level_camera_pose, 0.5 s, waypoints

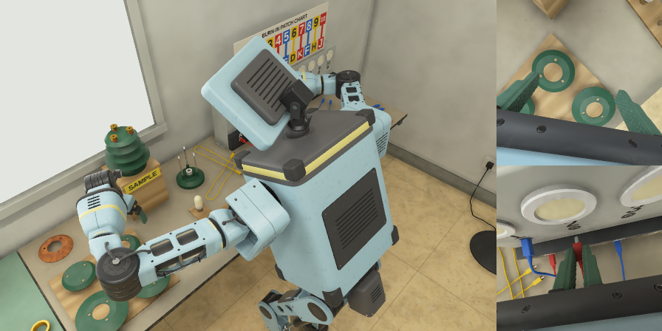R -6 1016 1432, -35 87 36, 72 0 69, 11. L -430 956 797, 7 97 23, 97 -1 -25, 110. Base. Camera 1163, -2 68 73, 100 3 0
R498754608465587536572500569011 L392739449507597523597499475110 B500500500

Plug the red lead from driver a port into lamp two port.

R495754612465587536572500569000
